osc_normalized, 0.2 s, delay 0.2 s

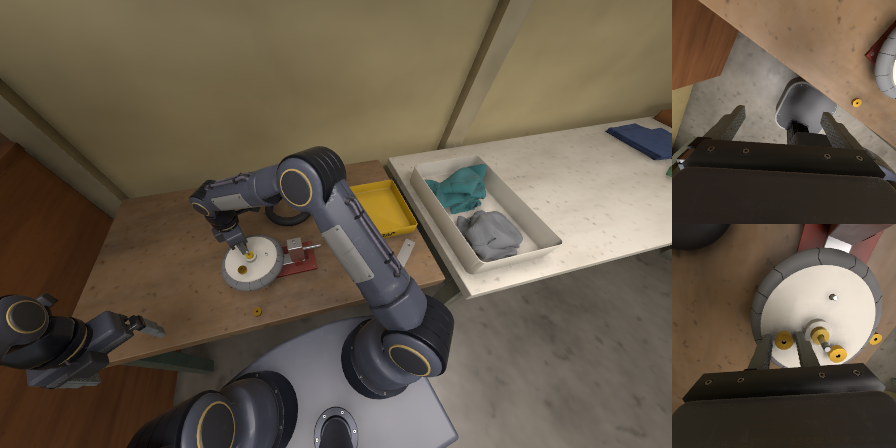R 498 111 887, 0 0 -100, -97 -22 0, 34. L 252 338 991, 0 0 -100, 36 -93 0, 110. Base. Camera 40 -26 1508, 55 -23 -80, -38 -92 0

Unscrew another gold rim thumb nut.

[0.000, 0.000, 0.000, 0.000, 0.000, 0.000, 1.00, 0.000, 0.000, 0.000, 0.000, 0.000, 0.000, -1.00, 0.000, 0.000, 0.000]
